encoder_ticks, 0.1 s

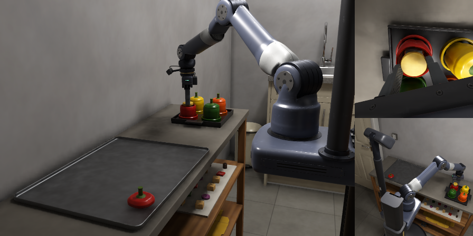R joints 34 60 53 0 67 -55, 555 -336 97, -1 0 -100, 35 -94 0, 46. Torso joints 580. Base. Camera -5 1082 461, 38 -88 -28, -92 -39 -3
2437,2734,2651,2046,2809,1424,46,580,0,0,2048

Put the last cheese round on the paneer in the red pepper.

2438,2740,2653,2046,2802,1429,61,580,0,0,2048
